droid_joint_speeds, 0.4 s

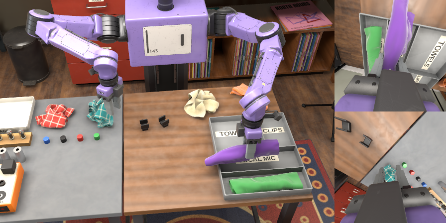R joints 141 58 51 121 -39 -97 28, 421 -228 131, 9 0 -100, 82 -57 7, 33. L joints 112 29 62 61 -40 -95 -35, 648 235 109, 13 0 -99, -99 2 -13, 38. Torso joints 618. Base. Camera 1461 -80 1177, -69 4 -72, 8 100 -2

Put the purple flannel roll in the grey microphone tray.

[0.00, 0.00, 0.00, 0.00, 0.00, 0.00, 0.00, 0.65, -0.05, 0.09, 0.00, -0.18, -0.04, 0.06, -0.29, 0.65, 0.000, 0.000, 0.000, 0.000]
